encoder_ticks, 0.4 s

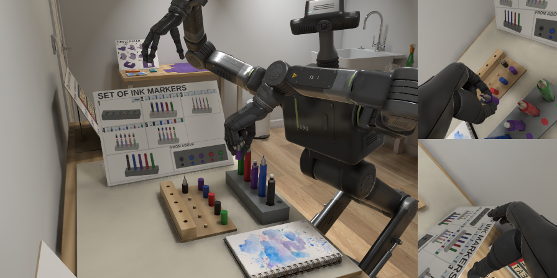R joints 141 62 -74 97 -87 107 -145, 449 -339 372, 0 0 -100, 100 0 0, 96, tips 15 -12 123, 21 106 124, 4 106 125, -13 107 122, -28 104 102. L joints 129 33 -94 122 83 -67 62, 438 13 163, 0 0 -100, -84 55 0, 4, tips 15 -34 124, 15 -61 125, 7 -45 63, -10 -42 56, -22 -41 51. Torso joints 150. Base. Camera 1026 709 536, -54 -77 -35, -81 58 -2
3653,2755,1207,3151,1058,3268,403,96,15,-12,123,21,106,124,4,106,125,-13,107,122,-28,104,102,3520,2426,975,3438,2987,1285,2753,4,15,-34,124,15,-61,125,7,-45,63,-10,-42,56,-22,-41,51,150,0,0,2048

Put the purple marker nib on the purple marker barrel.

3653,2755,1207,3151,1058,3267,402,96,15,-12,123,21,106,124,4,106,125,-13,107,122,-28,104,102,3579,2432,986,3525,2999,1183,2960,1,17,-50,119,18,-45,120,7,-45,63,-10,-41,56,-21,-41,51,150,0,0,2048
